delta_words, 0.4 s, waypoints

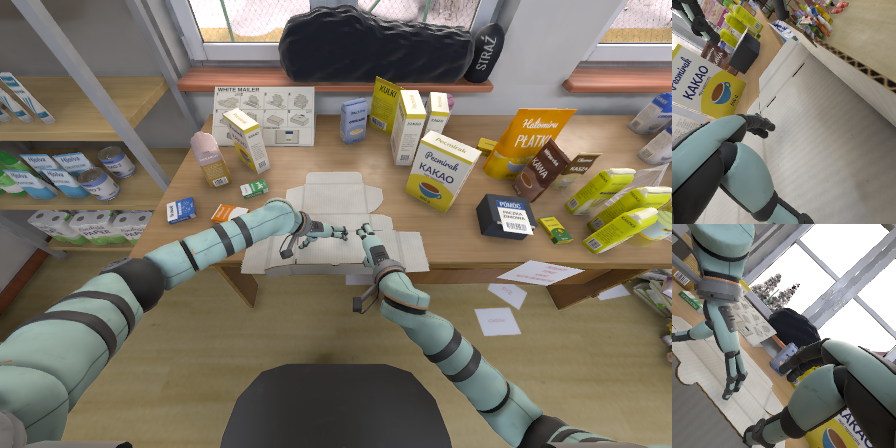R 67 528 323, -14 81 56, -19 -58 79, 63, tips 15 -1 105, 18 74 105, 4 74 105. L -37 624 393, 1 99 14, -97 4 -23, 81, tips 13 27 93, 18 -105 94, 3 -106 94. Base. Head 0 48. Camera 1395, 0 80 60, 100 0 0

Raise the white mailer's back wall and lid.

R left 3 up 36 near 2 tipnear 8 close 5t498505500i500500500m500499500 L left 47 up 13 near 8 tipnear 7 ccw 12 tipright 6 close 1t500488508i500514509m500517510 B500500500
